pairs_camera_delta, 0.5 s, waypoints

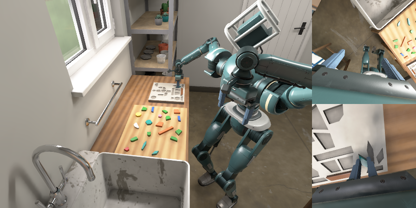R 196 -161 1675, 5 81 59, 17 -59 79, 18. L 283 29 697, 3 81 58, -44 -51 74, 110. Base. Camera 887, -3 -81 -58

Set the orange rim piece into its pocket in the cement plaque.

R: position x=+0 y=+1 z=+1 rotation rx=-0.2 ry=+0.3 rz=-0.3 grip=+12 | L: position x=+0 y=+0 z=+0 | base forward=+0 left=+0 turn_left=+0.0
